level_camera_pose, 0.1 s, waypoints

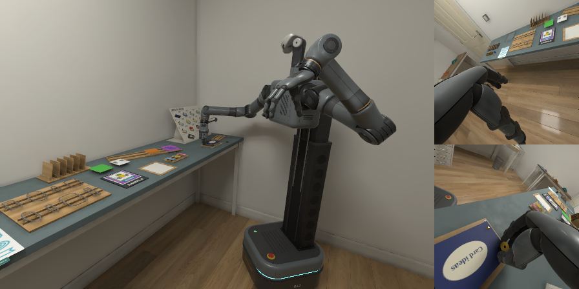R -80 421 1605, 1 100 -1, -11 -1 -99, 17, tips 17 30 123, 25 64 125, 6 63 124, -13 40 67. L 215 82 691, 0 100 0, 97 0 25, 96, tips 17 13 122, 29 -106 123, 6 -107 125, -18 -107 121. Base. Camera 1257, 1 27 96, 100 -3 0
R480605651501600499489499401017t500500500i500500500m500500500r500500500 L554520423500600500597500525096t500500500i500500500m500500500r500500500 B500500500

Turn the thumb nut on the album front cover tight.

R480606651501600499488499401000t502519493i499490496m500492496r500500498 L554521423
